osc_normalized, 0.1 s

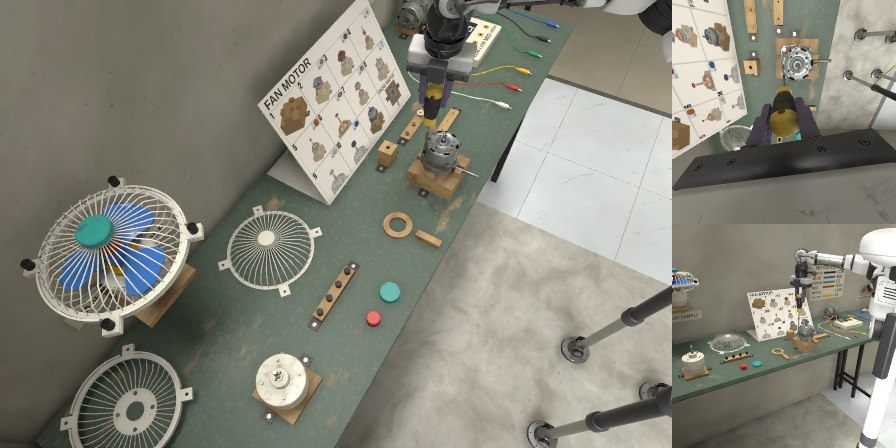R 778 -28 274, 1 0 -100, -97 -24 -1, 31. Base. Camera 563 596 913, 31 -39 -87, -84 -53 -6

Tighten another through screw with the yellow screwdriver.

[0.000, 0.001, 0.006, -0.004, -0.005, -0.119, 0.61, 0.000, 0.000, 0.000]
